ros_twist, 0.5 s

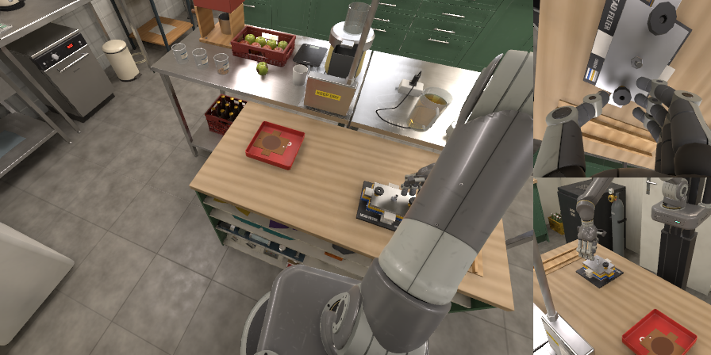R 540 -239 971, 1 0 -100, 97 25 0, 43, tips 0 -34 176, 30 32 178, 0 32 178, -30 32 178. Base. Camera 8 175 1729, 53 14 -83, 26 -97 0

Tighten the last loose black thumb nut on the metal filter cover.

twist: {linear: {x: 0.000, y: -0.002, z: 0.000}, angular: {x: 0.00, y: 0.01, z: 2.10}}
gripper: {position: 0.043}
thumb: {thumb_x: 0.000, thumb_y: 0.000, thumb_z: 0.000}
index: {index_x: 0.000, index_y: 0.000, index_z: 0.000}
middle: {middle_x: 0.000, middle_y: 0.000, middle_z: 0.000}
ring: {ring_x: 0.000, ring_y: 0.000, ring_z: 0.000}
cmd_vel: {linear: {x: 0.000, y: 0.000}, angular: {z: 0.000}}
